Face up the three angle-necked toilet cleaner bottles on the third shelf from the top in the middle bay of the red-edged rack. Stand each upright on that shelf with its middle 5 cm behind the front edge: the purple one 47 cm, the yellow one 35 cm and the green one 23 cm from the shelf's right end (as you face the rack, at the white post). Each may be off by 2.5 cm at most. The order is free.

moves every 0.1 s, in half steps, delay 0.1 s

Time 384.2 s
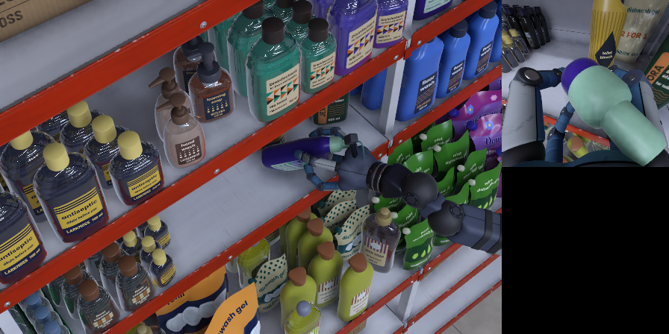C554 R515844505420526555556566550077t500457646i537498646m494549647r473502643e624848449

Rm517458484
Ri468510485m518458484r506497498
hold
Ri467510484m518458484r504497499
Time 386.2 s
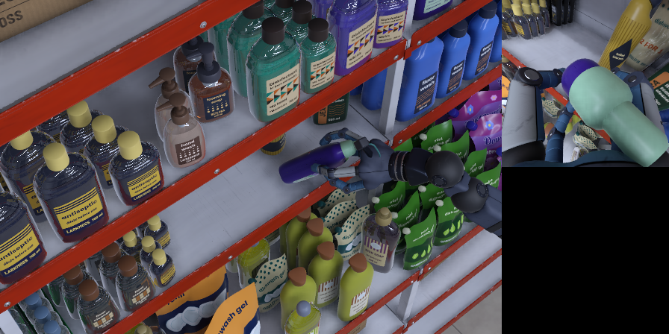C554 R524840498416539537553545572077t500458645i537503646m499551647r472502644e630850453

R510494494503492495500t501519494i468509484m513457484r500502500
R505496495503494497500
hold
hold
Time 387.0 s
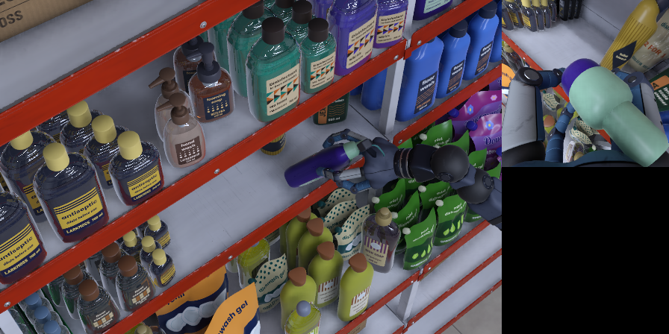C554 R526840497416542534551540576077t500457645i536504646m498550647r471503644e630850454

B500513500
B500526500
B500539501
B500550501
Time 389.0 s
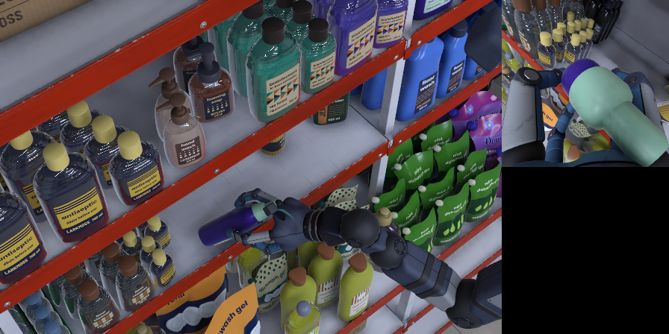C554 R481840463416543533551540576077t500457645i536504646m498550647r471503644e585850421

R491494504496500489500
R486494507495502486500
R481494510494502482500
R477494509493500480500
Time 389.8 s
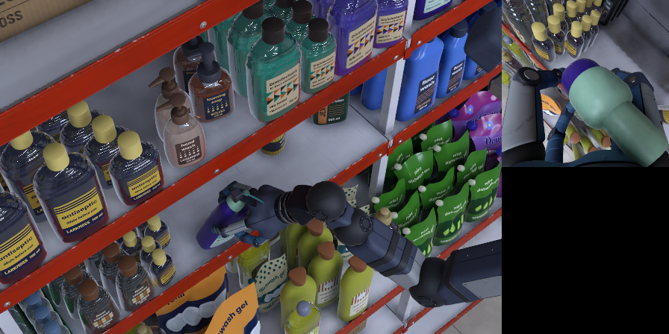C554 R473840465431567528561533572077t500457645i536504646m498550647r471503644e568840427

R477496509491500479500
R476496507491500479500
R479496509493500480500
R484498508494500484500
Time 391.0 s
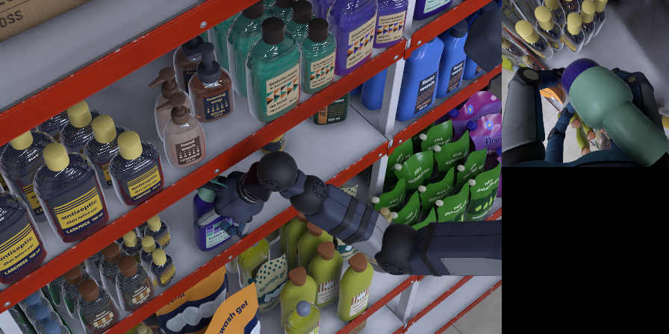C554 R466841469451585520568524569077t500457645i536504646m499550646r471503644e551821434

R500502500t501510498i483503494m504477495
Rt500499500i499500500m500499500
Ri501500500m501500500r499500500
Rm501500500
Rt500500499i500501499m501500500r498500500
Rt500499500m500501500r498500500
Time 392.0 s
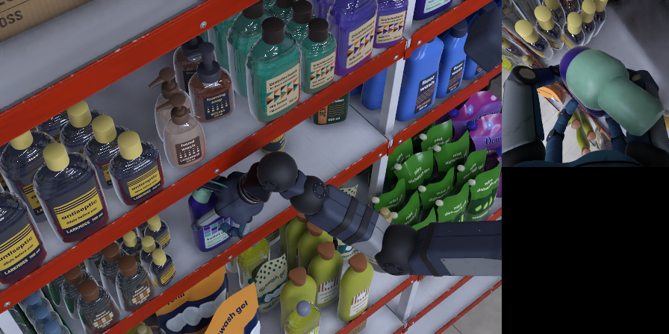C554 R466841469450584520568524569090t500450646i544504646m499556647r465503645e551821434

Rt500489501i518497500m501511500r480498501
Rt500491500i511499500m501511500r484499500
Rt500490500i507500500m500511500r486500500
Rt500489500i507500500m500511500r487500500
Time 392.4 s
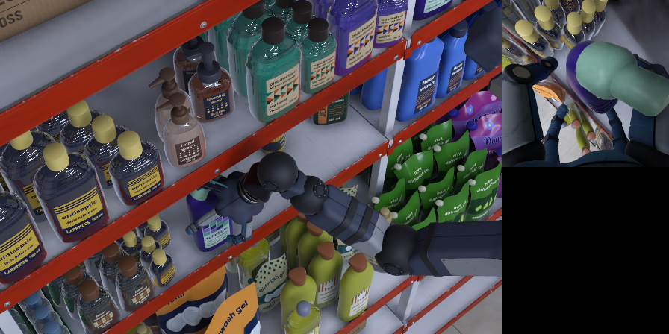C554 R466841469450584520568524569118t500435647i567500646m500569647r439500647e551821434

Rt500489500i509500500m500511500r488500500
Rt500488500i510500501m500510500r488500500
Ri511500500r489500500
Rt500494500i509500500r490500500
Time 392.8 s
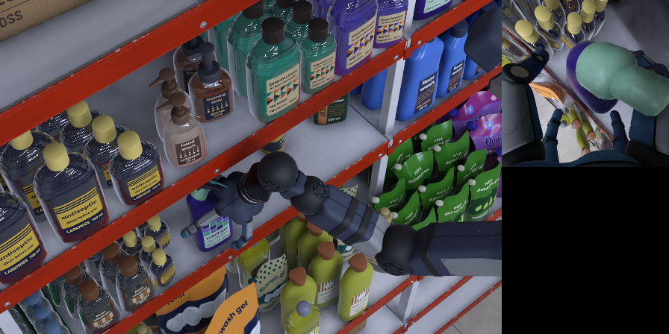C554 R466841469450584520568524569147t500420647i577500647m500584647r424500647e551821434

Rt500497500
hold
hold
hold
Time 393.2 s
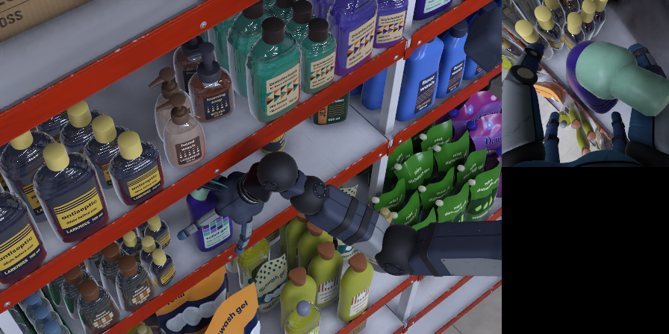C554 R466841469450584520568524569150t500414647i586500647m500586647r414500647e551821434

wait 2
R504502499502500507500
R509502496505500514500
R516502494508500518500
R518502492509500523500
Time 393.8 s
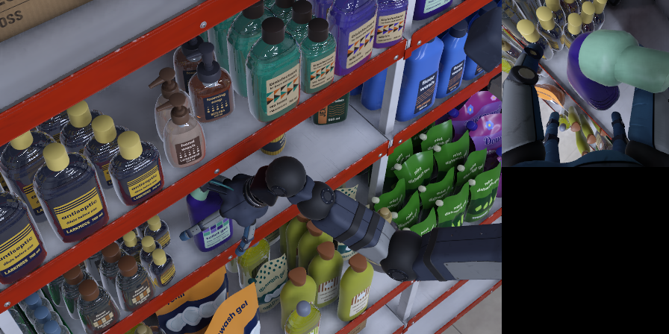C554 R467841468445580522567526570150t500414647i586500647m500586647r414500647e554825433

R525504492510500527500
R528502488511500529500
R532502487513500532500
R534502488515500532500
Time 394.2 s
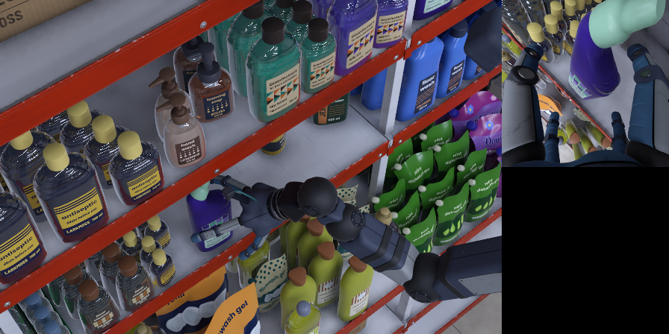C554 R472841466430565528561534572150t500414647i586500647m500586647r414500647e565837428

R536502486514500534500
R536502486512500534500
R539504485512500534500
R538502488512500534500
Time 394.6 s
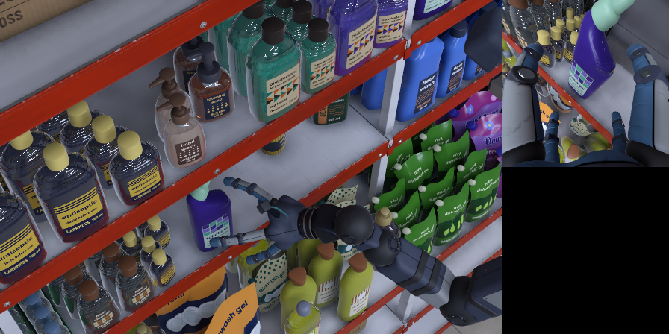C554 R480840463416543534551540576150t500414647i586500647m500586647r414500647e582849422

R549502501509504531500
R559502520505506530500
R568502543496510526500
R572502560489512520500
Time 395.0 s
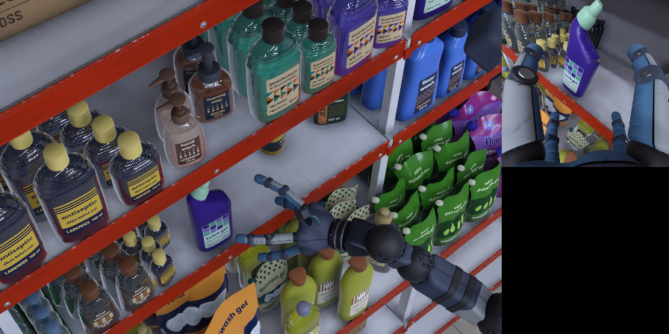C554 R490840464410523538544546577150t500414647i586500647m500586647r414500647e600855415

R572502569488514518500
R573504571486514517500
R571502575486512517500
R568500578488512516500
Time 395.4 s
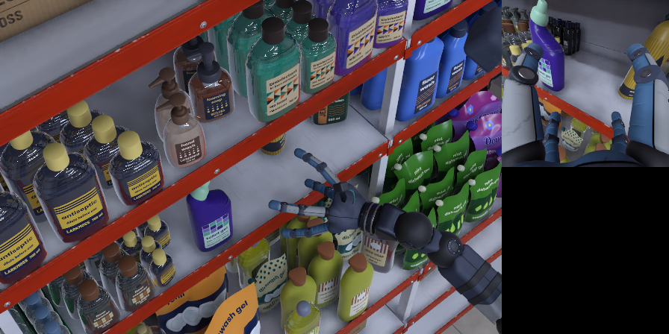C554 R508840480412513546544561566150t500414647i586500647m500586647r414500647e610857413

R556500583490512514500
R546502589493510511500
R534500597496508507500
R523502594499506506500
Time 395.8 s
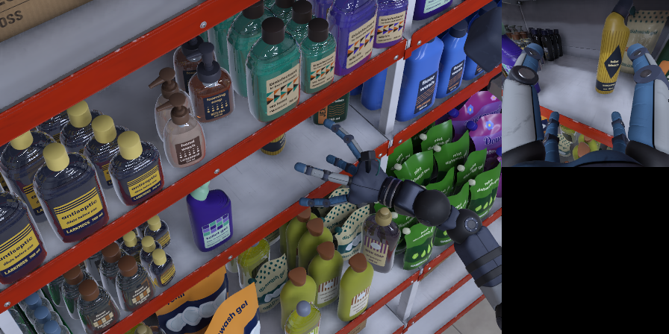C554 R520840499415508552542569558150t500414647i586500647m500586647r414500647e610856417

R512500579499506504500
R507500555
R504500528
hold
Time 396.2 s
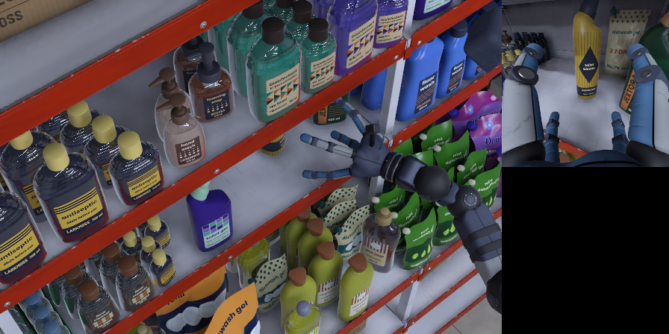C554 R522840515416506554542571557150t500414647i586500647m500586647r414500647e608854428

R500502500
hold
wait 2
R485500511501498502500t500504500i496500500m500496500r504500500
R469502526503496503500t500505500i495500500m500495500r505500500
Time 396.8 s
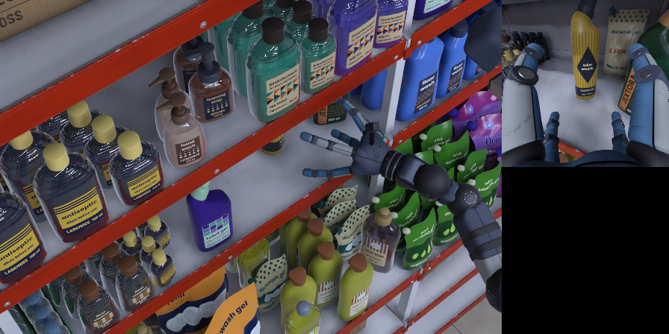C554 R522841515416507555543571557150t500414647i586500647m500586647r414500647e607854429

R451502540503492505500i495500500
R442504546503490505500t500504499i496500499m500496499r503500499
R440502545t500503500i496500500m500496500r503500500
R444502538500498500500t500503500m500496500r504500500
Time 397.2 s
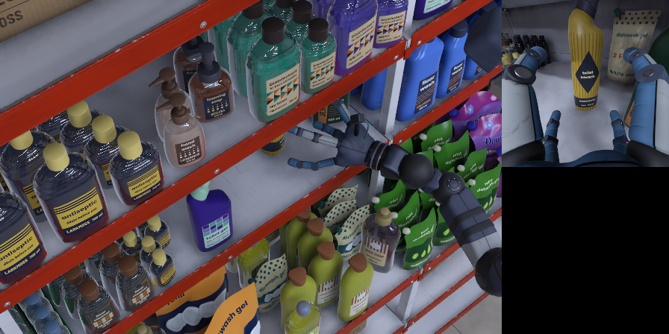C554 R512841523413502550537571561145t500419647i579500647m500580647r419500647e602850439

R448502529500498500500t500501501i496500501m500496501r503500501
R455500524t500509502i484500502m500485502r514500502
R464500520t500501500i500500499m500500499r501500500
R474500514t500504501i495500501m500494501r506500501
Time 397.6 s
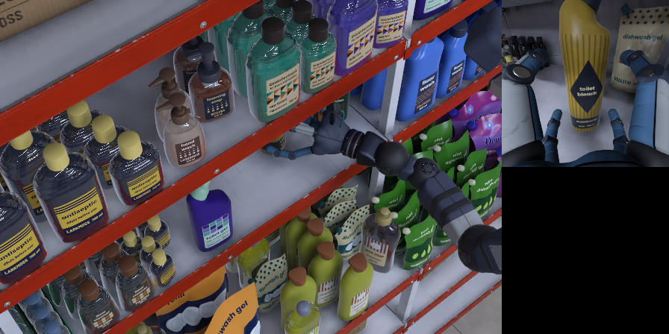C554 R501841530413502549536570561134t500424648i573500648m500573648r425500648e595844447

R486500507t500497498i508500498m500507498r494500498
Rt500498499i505500499m500505499
R500500500
Ri503500500
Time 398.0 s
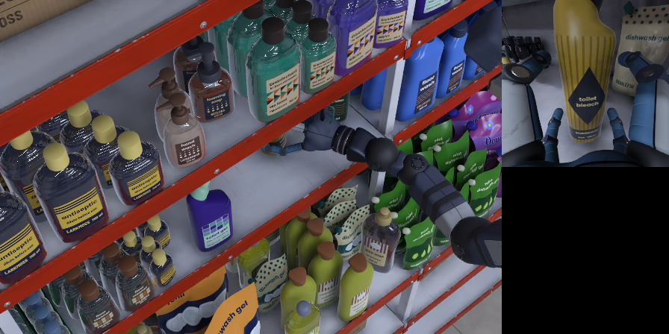C554 R497841532413502549536570561133t500425647i574500647m500574647r425500647e592842450

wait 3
Rt500504500i498500500m500498500r502500500
Rt500507500i495500500m500495500r505500500
Rt500506500r505500500
Rt500503500i495500500m500495500r505500500
Ri495500500m500495500r505500500
Rt500501500i495500500m500495500r505500500
Rt500502500i495500500m500495500r505500500
Rt500503500i495500500m500495500r505500500
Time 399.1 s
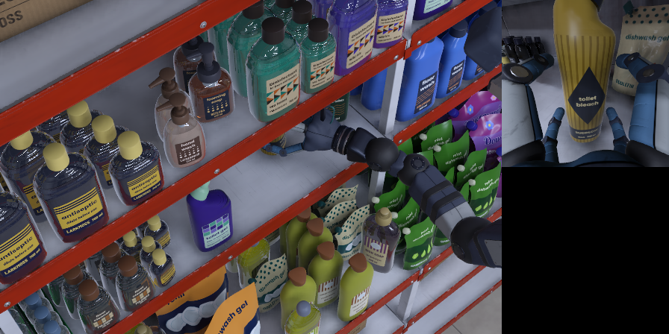C554 R497841532413502549536570561120t500431647i568500647m500567647r433500646e592842450

Rt500503500i495500500m500495500r506500500
Rt500503500i495500500m500495500r506500500
Rt500504500i495500500m500495500r506500500
Rt500504500i495500500m500495500r505500500
Rt500504500i495500500m500495500r506500500
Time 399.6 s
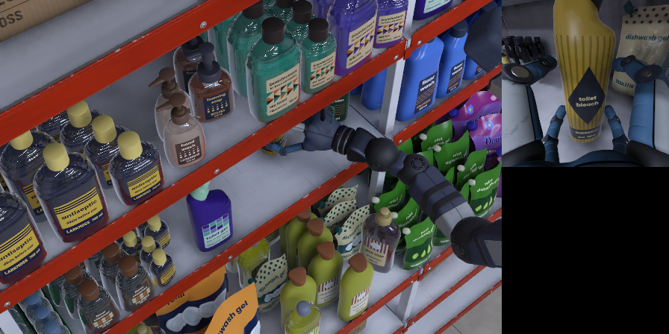C554 R497841532413502549536570561109t500435647i561500647m500560646r440500646e592842450

Rt500504500i495500500m500495500r505500500
Rt500504500i495500500m500495500r500500501
Rt500504500i495500500m500500501r499500500
Rt500504500i501500500m500501500
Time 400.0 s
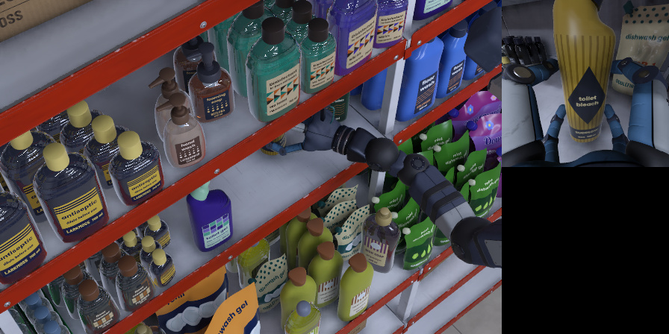C554 R497841532413502549536570561101t500440647i556500647m500557647r441500647e592842450

Rt500504500i501500500
Ri493499500m500493500r507500500
Rt500510499i479499498m500481498r519500499
Rt500518498i468499494m500470495r529500496
Rt500521497i469499493m498471494r530502495
Ri473495494m495475495r526505495
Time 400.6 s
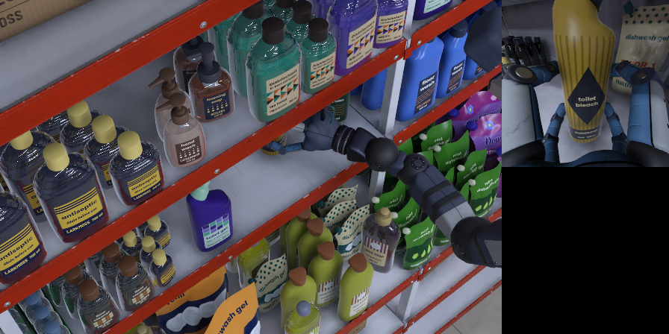C554 R497841532413502549536570561091t500444646i551503647m503551646r447497647e592842450

Ri475491494m492477495r523508495
Ri475489494m491477495r523509495
Ri475488494r523510495
Ri475487494m490477495
Ri475486494m489477495r523511495
Ri475485494r523512495
Ri475484493m488477495r523513495
R502502500i475483493
Ri475482493m487477495r523514495
hold
Rt500518497i475480493m486478495r523515495
hold
R502496500m485478495r523517495
